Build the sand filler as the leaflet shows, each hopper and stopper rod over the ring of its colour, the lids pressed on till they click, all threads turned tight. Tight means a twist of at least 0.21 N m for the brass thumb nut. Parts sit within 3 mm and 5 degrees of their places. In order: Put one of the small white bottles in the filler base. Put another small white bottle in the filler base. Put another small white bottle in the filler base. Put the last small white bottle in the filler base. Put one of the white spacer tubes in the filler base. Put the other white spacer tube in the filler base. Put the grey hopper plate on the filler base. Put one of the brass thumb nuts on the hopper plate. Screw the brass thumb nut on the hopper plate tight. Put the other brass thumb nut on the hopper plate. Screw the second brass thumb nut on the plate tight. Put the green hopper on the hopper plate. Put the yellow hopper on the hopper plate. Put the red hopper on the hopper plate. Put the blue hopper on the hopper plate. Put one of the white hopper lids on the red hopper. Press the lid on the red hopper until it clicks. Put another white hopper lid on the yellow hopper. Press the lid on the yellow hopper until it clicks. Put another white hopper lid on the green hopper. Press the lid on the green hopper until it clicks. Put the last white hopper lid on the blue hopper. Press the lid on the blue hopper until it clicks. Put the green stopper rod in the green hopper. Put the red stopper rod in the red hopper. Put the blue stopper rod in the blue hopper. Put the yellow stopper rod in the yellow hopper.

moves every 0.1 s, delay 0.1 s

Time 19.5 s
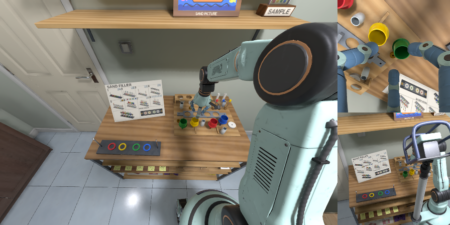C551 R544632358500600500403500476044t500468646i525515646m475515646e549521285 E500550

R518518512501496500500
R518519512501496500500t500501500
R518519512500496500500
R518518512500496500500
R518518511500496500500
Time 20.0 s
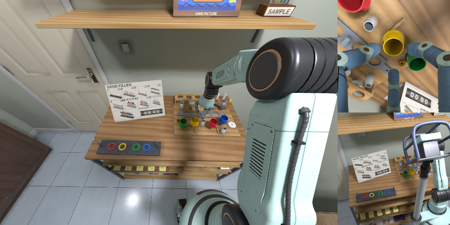C551 R554643364500600500405500469043t500470647i526515647m474515647e553528294 E500550

R517517511501496499500
R515515510501496499500
R513513508500497500500
R510510507500498500500
R509509506500498500500
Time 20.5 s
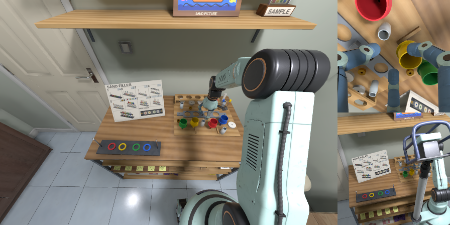C551 R563651370500600500407500462043t500470647i526515647m474515647e557535301 E500550

R507507504
R505505503501499500500
hold
hold
hold
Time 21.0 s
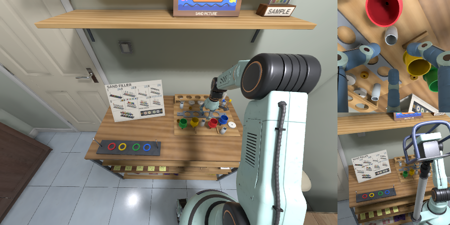C551 R566655372500600500408500460043t500470647i526515647m474515647e558537304 E500550

R499509503
R499518506
R499522506499500499500
R499523504
R499524502
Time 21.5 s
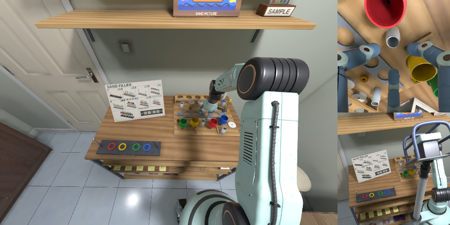C551 R566661374500600500408500460043t500470647i526515647m474515647e558541307 E500550

R500524500
R500525500
R500525500
R500521500
R500517500
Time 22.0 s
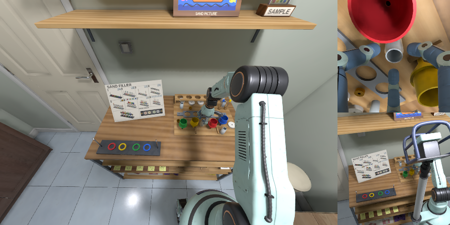C551 R566674374501600499408500460043t500470647i526515647m474515647e559549313 E500550

R500510500
R500503500
hold
Rt500506500i494497500m506497500
Rt500512500i489494500m511494500
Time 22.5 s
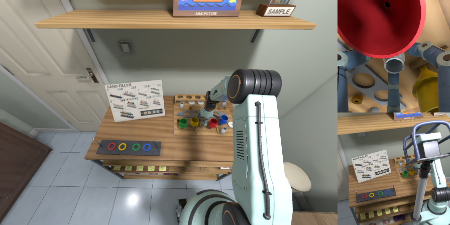C551 R566679374501600500408500460043t500470647i526515647m474515647e559552315 E500550

Rt500512500
Rt500503499i495497498m505497498
Rt500504498i493496496m507496496
hold
Rt500506498i492496497m507496497
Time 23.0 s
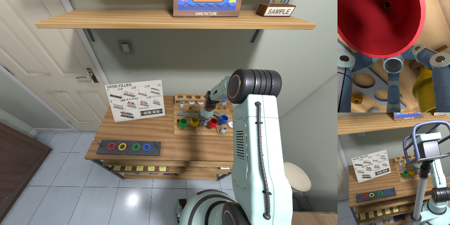C551 R566679374501600500408500460024t500480646i517510646m483510646e559552315 E500550

hold
hold
R500490500
R500477500i493496497
R500463500
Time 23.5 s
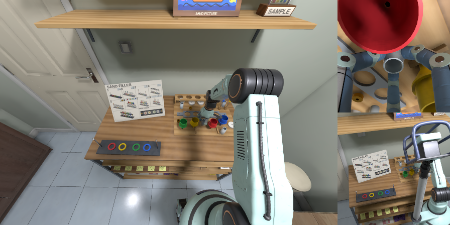C551 R566674374501600500408500460024t500480646i517510646m482509646e559549313 E500550

R499453499
R497447498
R493449496
R483462491
R471476485
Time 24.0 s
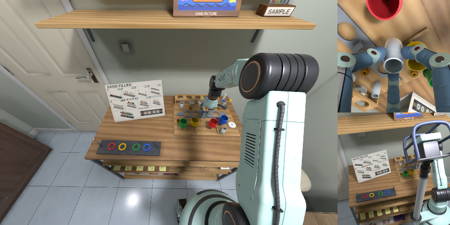C551 R562649372501600500408501460024t500480646i517510646m482509646e556535302 E500550

R459488478
R450496472
R445500470
R445500470
R445501470
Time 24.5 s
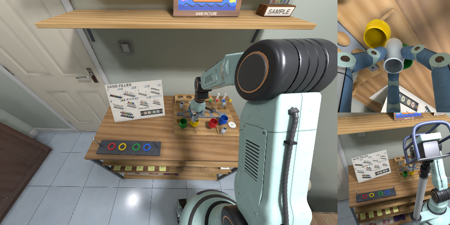C551 R539646360501600500408501460024t500480646i517510646m482509646e547528294 E500550

R444501470m508497497
R444502472
R443503474
R444504476
R442506477
